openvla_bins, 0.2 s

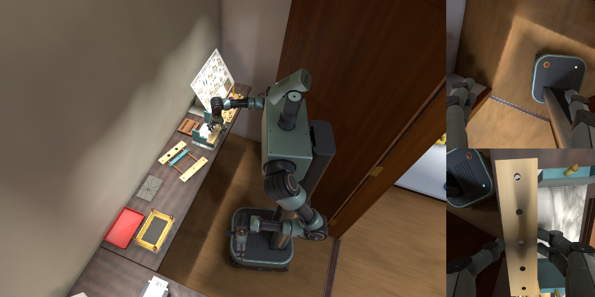R -42 -113 1838, -2 59 81, -91 -34 22, 40, tips 0 -28 145, 12 29 147, -12 29 146. L 88 494 1503, -2 66 75, 5 -75 66, 126, tips 0 75 145, 12 -74 147, -12 -74 147. Base. Camera 1513, 1 -59 -81

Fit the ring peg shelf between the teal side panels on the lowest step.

127 131 133 129 127 128 52 128 128 128 128 128 128 128 128 128 128 128 128 128 128 128 255 128 128 128 128 128 128 128 128 128 128 128 128
